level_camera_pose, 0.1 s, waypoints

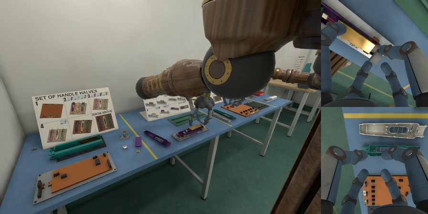R 568 410 1055, 0 100 0, 22 0 98, 48, tips 0 -34 179, 34 0 179, 0 34 179, -34 0 179. L 292 469 883, 0 100 0, -43 0 90, 35, tips 0 28 179, 89 0 183, -6 -27 183, -35 0 179. Base. Camera 1339, 1 39 92, 100 -2 0
R642603514500600500522500598048t500500500i500500500m500500500r500500500 L573617471500600500457500590035t500500500i500500500m500500500r500500500 B500500500

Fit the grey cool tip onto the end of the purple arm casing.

R642603514500600500521500598049i501500500m499501500 L573618471500600500457500590033t500498500m500502499
